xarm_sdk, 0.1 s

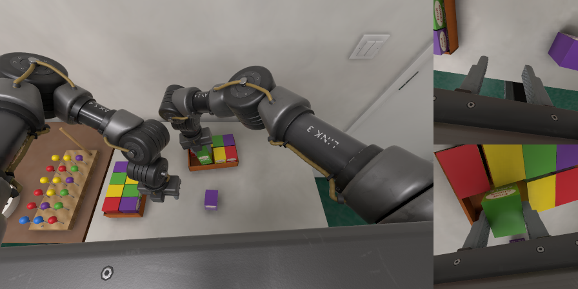R 508 31 105, 1 -20 -98, 6 -98 20, 46. L 320 150 148, 0 0 -100, -11 -99 0, 52. Base. Head -3 58. Camera 119 -3 775, 53 -3 -85, -6 -100 0
right.set_servo_cartesian([507.7, 30.7, 104.9, 168.6, 0.3, 3.6])
right.set_gripper_position(357)
left.set_servo_cartesian([320.1, 149.6, 147.9, -179.9, 0.2, -6.0])
left.set_gripper_position(404)
base.move(0.0, 0.0, 0.0)
head.move(-3.2, 58.1)

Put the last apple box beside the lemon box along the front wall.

right.set_servo_cartesian([506.4, 27.4, 85.8, 167.9, 0.1, 3.5])
right.set_gripper_position(339)
left.set_servo_cartesian([320.1, 149.3, 148.0, -179.9, 0.2, -6.0])
head.move(-3.3, 57.9)
